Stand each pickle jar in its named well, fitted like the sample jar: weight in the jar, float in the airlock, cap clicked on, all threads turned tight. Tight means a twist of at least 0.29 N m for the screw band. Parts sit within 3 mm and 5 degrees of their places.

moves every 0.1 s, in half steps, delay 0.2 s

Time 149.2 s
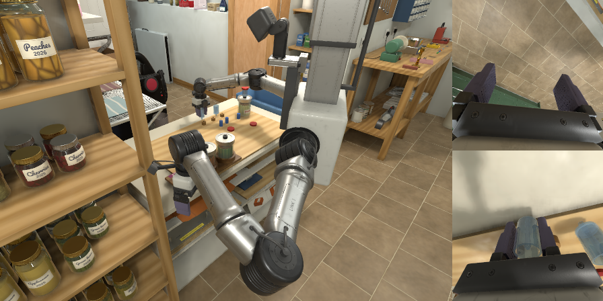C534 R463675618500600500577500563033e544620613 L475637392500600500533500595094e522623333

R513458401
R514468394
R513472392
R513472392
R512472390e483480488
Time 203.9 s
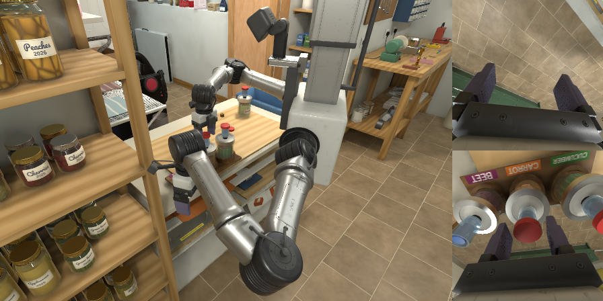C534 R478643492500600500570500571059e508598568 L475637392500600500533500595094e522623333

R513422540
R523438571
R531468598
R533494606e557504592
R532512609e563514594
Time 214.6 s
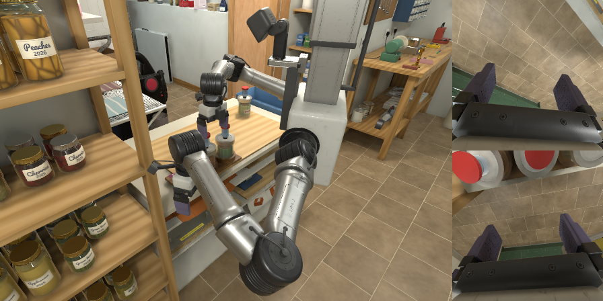C534 R488625471500600500570500571094e506589550 L475637392500600500533500595094e522623333

done
